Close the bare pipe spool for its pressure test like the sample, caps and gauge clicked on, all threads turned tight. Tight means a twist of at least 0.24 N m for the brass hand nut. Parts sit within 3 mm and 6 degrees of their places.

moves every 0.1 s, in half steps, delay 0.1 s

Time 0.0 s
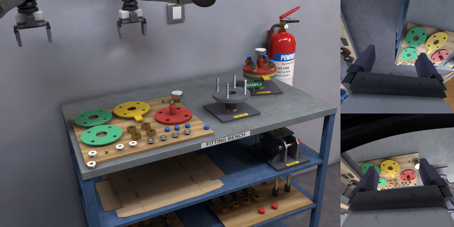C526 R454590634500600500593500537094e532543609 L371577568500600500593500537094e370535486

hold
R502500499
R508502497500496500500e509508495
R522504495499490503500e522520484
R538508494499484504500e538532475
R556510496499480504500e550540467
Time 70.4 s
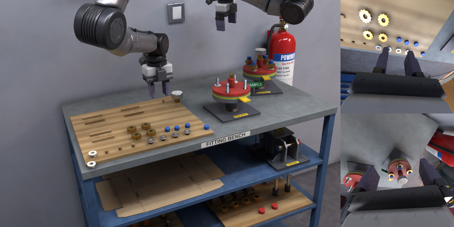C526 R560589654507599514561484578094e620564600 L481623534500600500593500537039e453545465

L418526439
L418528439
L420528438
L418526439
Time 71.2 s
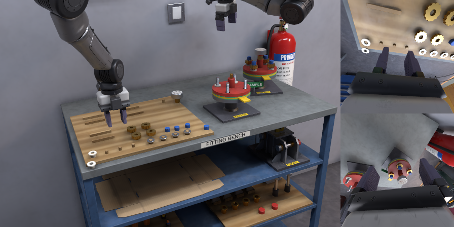C526 R560589654507599514561484578094e620564600 L445635507500600500593500537039e435523459

L429546446
L438554453
L463550470
L483538487
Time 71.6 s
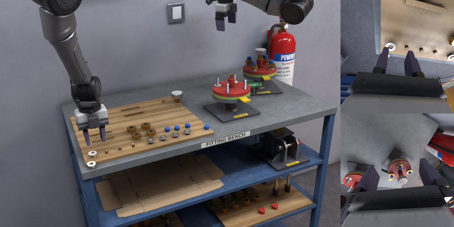C526 R560589654507599514561484578094e620564600 L430645495500600500593500537039e432524463

L497522497
hold
hold
hold
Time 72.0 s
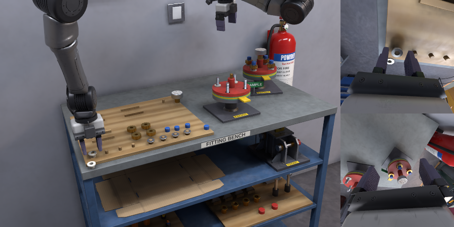C526 R560589654507599514561484578094e620564600 L428650493500600500593500537039e433528465

L500506500
L498514501
L500514500
L500512500
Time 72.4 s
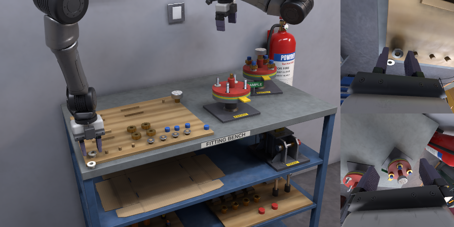C526 R560589654507599514561484578094e620564600 L427652493500600500593500537039e433529466

hold
L501502502
hold
L500500500500500500479
L500500500
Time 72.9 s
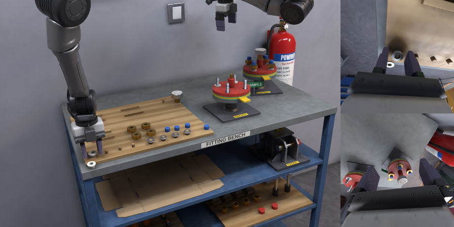C526 R560589654507599514561484578094e620564600 L427653494500600500593500537039e434530466

hold
hold
hold
hold
